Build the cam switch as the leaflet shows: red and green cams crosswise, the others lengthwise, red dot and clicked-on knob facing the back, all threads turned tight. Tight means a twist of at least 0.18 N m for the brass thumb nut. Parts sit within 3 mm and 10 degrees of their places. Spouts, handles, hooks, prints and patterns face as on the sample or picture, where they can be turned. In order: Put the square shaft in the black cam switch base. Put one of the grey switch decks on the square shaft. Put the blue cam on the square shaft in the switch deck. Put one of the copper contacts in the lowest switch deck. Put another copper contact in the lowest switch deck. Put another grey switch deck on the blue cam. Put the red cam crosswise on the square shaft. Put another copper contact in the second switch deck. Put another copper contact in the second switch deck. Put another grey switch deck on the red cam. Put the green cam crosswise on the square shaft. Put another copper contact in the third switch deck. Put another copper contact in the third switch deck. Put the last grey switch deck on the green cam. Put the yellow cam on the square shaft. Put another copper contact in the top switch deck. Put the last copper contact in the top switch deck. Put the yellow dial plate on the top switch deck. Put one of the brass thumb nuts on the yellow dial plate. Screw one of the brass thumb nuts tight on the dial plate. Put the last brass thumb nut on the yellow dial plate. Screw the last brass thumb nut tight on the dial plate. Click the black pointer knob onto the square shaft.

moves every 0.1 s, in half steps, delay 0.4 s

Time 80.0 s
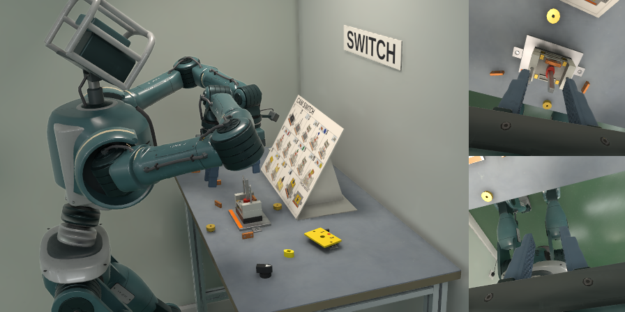C520 R472643584483598495525499403033e492592513 L499656645501600501537500407046e454596703

L459532613507430496500
L444544603507430496500
L430554592508432498500
L421560585510432497500e418528540
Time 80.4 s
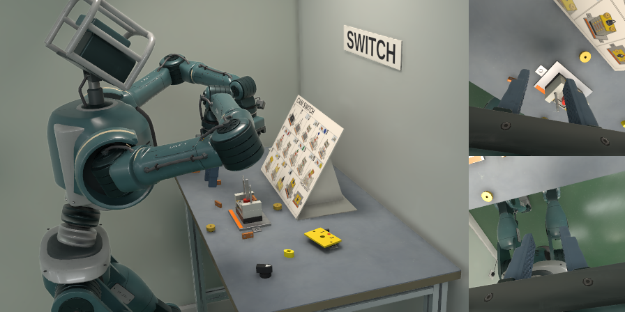C520 R472643584483598495525499403033e492592513 L497656668504600504572499431046e442595715

L420562579510434499500e420526533
L422560574508438500500e424528525
L437560561506450500500
L455558543504464501500
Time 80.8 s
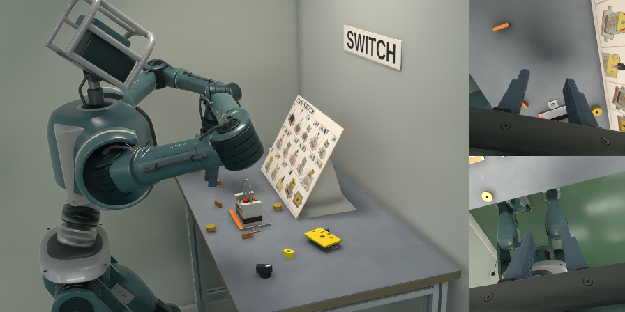C520 R472643585483598495525499403033e492592513 L485666689504599511597499474046e425601726

L476548524502480501500
L490536509
L499518502500498500500
hold
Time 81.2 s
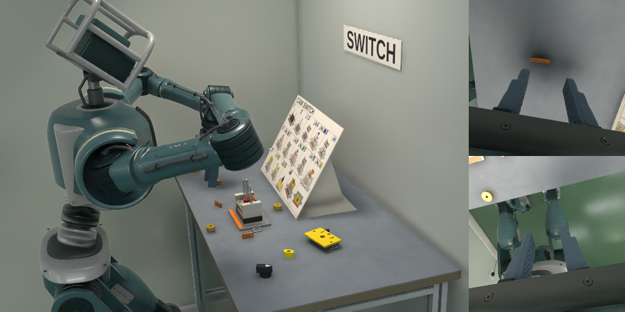C520 R472643585483598495525499403033e492592513 L471679703499599516599499515046e410607731

hold
hold
L502510499
L502522499501498502500
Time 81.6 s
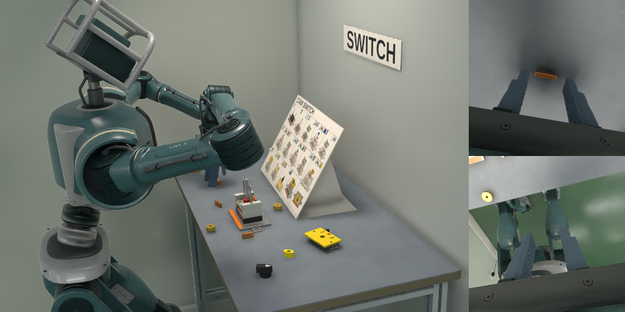C520 R472643585483598495525499403033e492592513 L469685706497599517598499521046e408610732

L500530500
L500530500
L499524498
L499514498
L500506500
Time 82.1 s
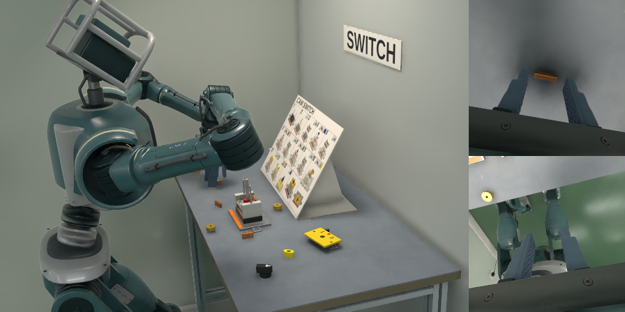C520 R472643585483599495525499403033e492592513 L469688706496599517598500522046e409610732

hold
hold
hold
hold
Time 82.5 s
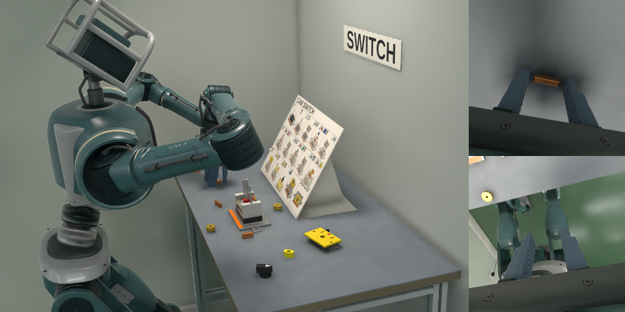C520 R472643585483598495525499403033e492592513 L469692705496599517598500522046e410611732

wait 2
L500500500500500500460
L500500500500500500460
L500500500500500500460
hold
L500498500
L500488500
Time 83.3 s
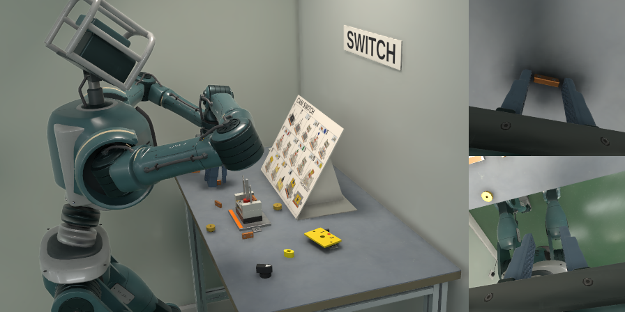C520 R472643585483598495525499403033e492592513 L469692705496599517598500522037e410611732

L502472499
L505446496500504500500
L510426486500510500500e498476499
L526418467500526500500e517468495
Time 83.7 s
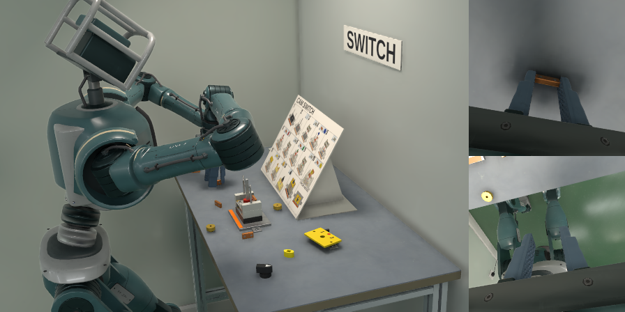C520 R472643585483598495525499403033e492592513 L469692705496599517598500522031e410611732

L543422449500540500500e542462487
L559426432500554500500e564462478
L565428419500562500500e573460471
L567432413500566500500e577458464
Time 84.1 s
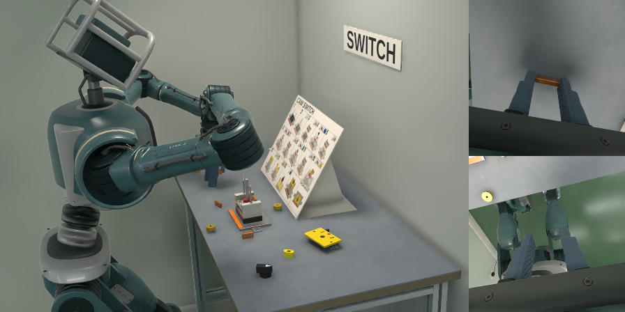C520 R472643585483598495525499403033e492592513 L470682704497599517598500519031e409609732

L562436410500568500500e573458459
L552444403500568500500
L536454393500570500500
L519472385500568500500
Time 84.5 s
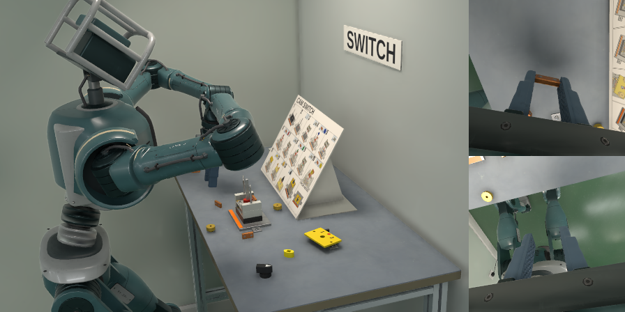C520 R472643585483598495525499403033e492592513 L482664689504598517597500477031e421601728

L505484379498568501500e558482451
L494494378498564501500e556484450
L488500386498558501500e551490449
L488512407498548501500e543500457
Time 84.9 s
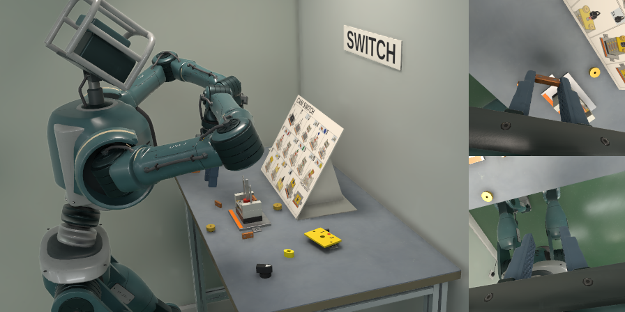C520 R472643585484599495525499403033e492592514 L491653668512598514574501433031e436593719

L490524434498534501500
L495544464499518498500
L499564484499508498500
L501574496
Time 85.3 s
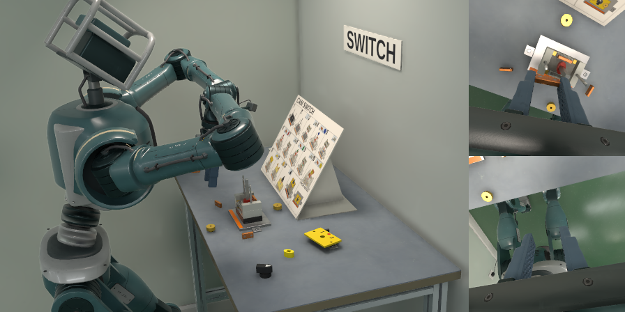C520 R472643584483598495525499403033e492592513 L490653644516598508538501408031e448590708

L500572500
L498556501500500500500
L499538502
L500520500
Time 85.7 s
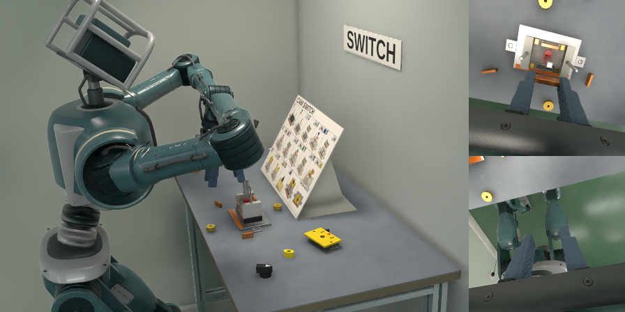C520 R472643584483599495525499403033e492592513 L490663637517598506527501404031e454594703

hold
hold
L501498502
hold
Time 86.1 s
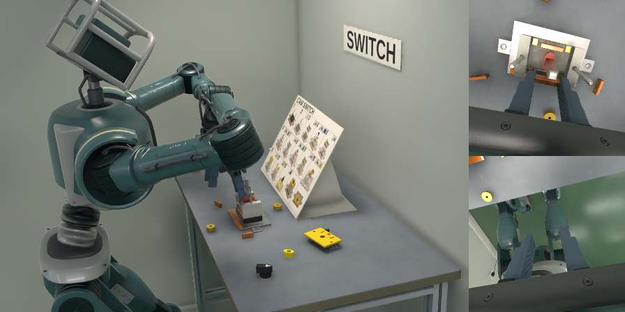C520 R472643585483599495525499403033e492592513 L490674637517598506526501404031e456600702

L499502502e498494501
L499508502498498501500
L499512502
L500514500
L500514500
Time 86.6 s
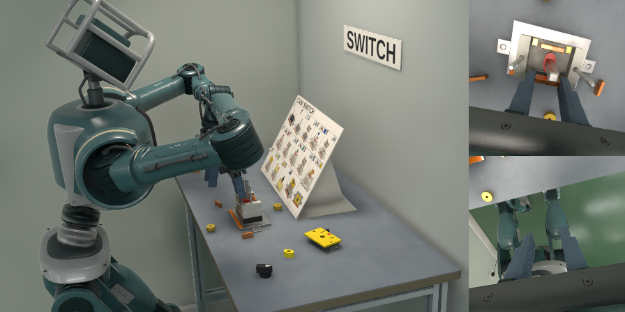C520 R472643585483598495525499403033e492592513 L490674637517598506527501404031e456601702

L500514500
L500512500
L500510500
L500508500
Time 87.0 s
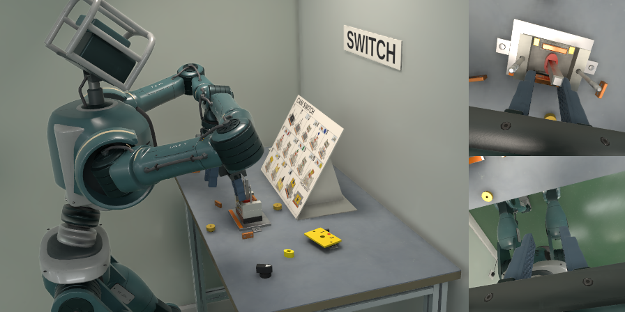C520 R472643585483598495525499403033e492592513 L489676638517598505528500404031e456602703

L500508500
hold
hold
hold
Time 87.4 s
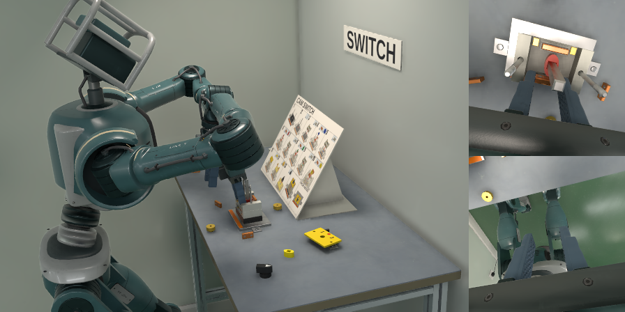C520 R472643585483599495525499403033e492592513 L490679638517598505527500404031e456603702

L500500500500500500510
L500500500500500500503
L500492500
L500480500
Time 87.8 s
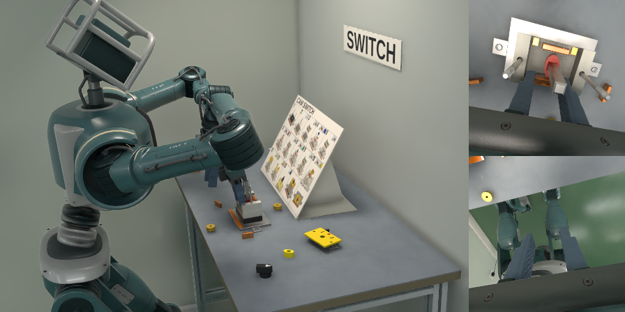C520 R472643585483598495525499403033e492592513 L490680638517598505527500404031e457604702

L500456500
L500430500
L499412502
L497410509500498500500e476450510
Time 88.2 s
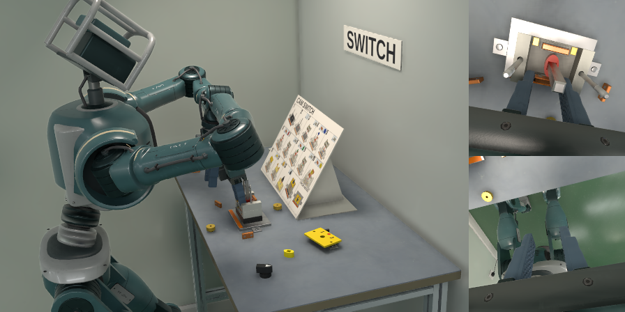C520 R472643585483598495525499403033e492592513 L490679638517598505527500404034e457603702

L492426528500490500540
L486450550501482498540
L478474578501474498540
L471490605501466498540
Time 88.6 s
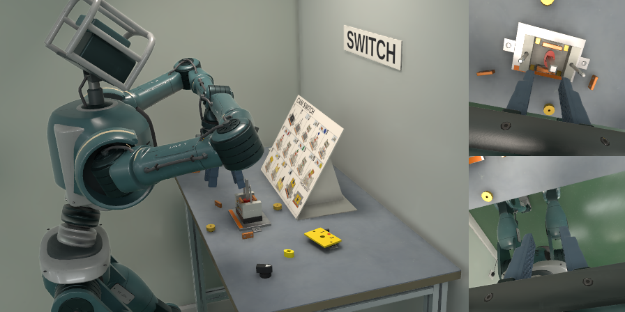C520 R472643584483598495525499403033e492592513 L489664638517598505527500404034e454597704

L466498621503458497540e409510572
L464502628503456497539e399514566
L464502628505456494500e395520559
L465504632505456496500
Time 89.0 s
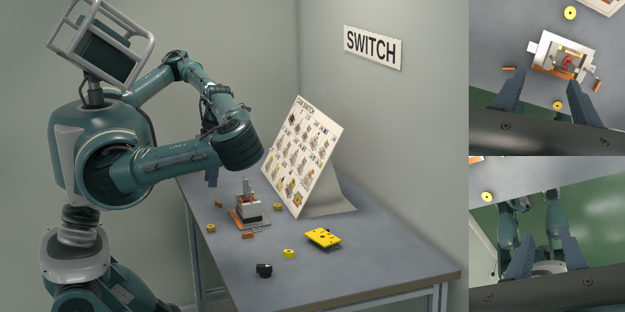C520 R472643584483598495525499403033e492592513 L486655647518598507538500408055e445592711

L473508632505454496500
L484516632506454498500
L495526629506454498500
L508534629506454498500
